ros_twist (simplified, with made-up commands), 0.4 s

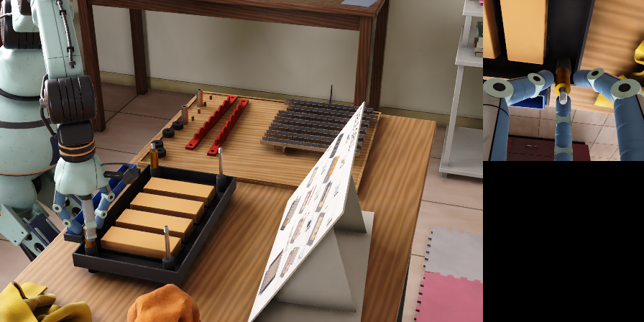R 403 -502 877, 0 1 -100, -35 -94 -1, 25, tips 0 -21 146, 18 10 147, -18 10 146. Base. Camera 1011 -1388 1585, -29 82 -48, 94 33 -1

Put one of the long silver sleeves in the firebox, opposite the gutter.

twist: {linear: {x: -0.013, y: 0.088, z: 0.104}, angular: {x: 0.00, y: 0.00, z: -0.04}}
gripper: {position: 0.025}
thumb: {thumb_x: 0.000, thumb_y: 0.000, thumb_z: 0.000}
index: {index_x: 0.000, index_y: 0.000, index_z: 0.000}
middle: {middle_x: 0.000, middle_y: 0.000, middle_z: 0.000}
cmd_vel: {linear: {x: 0.000, y: 0.000}, angular: {z: 0.000}}
